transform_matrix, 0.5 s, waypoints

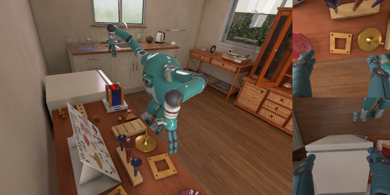R 324 -414 330, 0 0 -100, 0 100 0, 126, tips 0 -75 146, 12 74 147, -12 74 147. L 436 651 202, 0 1 -100, -18 -98 -1, 126, tips 0 75 145, 12 -74 146, -12 -74 146. Base. Camera 818 1030 737, -47 -72 -51, -86 51 8
right matrix: -1.000 0.001 0.003 0.324 0.001 1.000 0.002 -0.414 -0.003 0.002 -1.000 0.330; gripper: 0.126; thumb: 0.000 -0.075 0.146; index: 0.012 0.074 0.147; middle: -0.012 0.074 0.147
left matrix: 0.983 -0.181 0.001 0.436 -0.181 -0.983 0.006 0.651 -0.001 -0.006 -1.000 0.202; gripper: 0.126; thumb: 0.000 0.075 0.145; index: 0.012 -0.074 0.146; middle: -0.012 -0.074 0.146
base: 0.000 0.000 0.000

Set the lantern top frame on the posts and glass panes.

right matrix: -1.000 0.000 0.003 0.324 0.000 1.000 0.002 -0.414 -0.003 0.002 -1.000 0.330
left matrix: 0.979 -0.204 0.004 0.435 -0.204 -0.979 -0.001 0.658 0.004 0.000 -1.000 0.017; thumb: 0.000 0.075 0.146; middle: -0.012 -0.074 0.147
